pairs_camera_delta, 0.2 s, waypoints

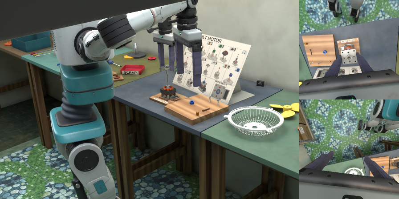R 130 -78 1316, 7 92 39, -32 -35 88, 128. L 84 -160 1884, 6 92 39, -65 -26 72, 58. Base. Camera 771, -6 -92 -39

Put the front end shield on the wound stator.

R: position x=+0 y=+0 z=-1 | L: position x=+2 y=+32 z=+14 rotation rx=+0.0 ry=-0.3 rz=-0.4 grip=-10 | base forward=+0 left=+0 turn_left=+0.0
